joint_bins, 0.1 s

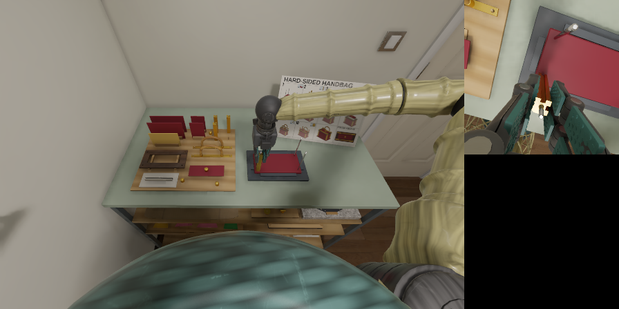R joints 101 56 67 126 87 75 -101, 582 -210 127, 0 0 -100, -15 -99 0, 17. Torso joints 707. Base. Head -10 51. Camera 125 -14 730, 62 -11 -78, -17 -99 0

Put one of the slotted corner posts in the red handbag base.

128 128 128 128 128 128 128 81 128 128 128 128 128 128
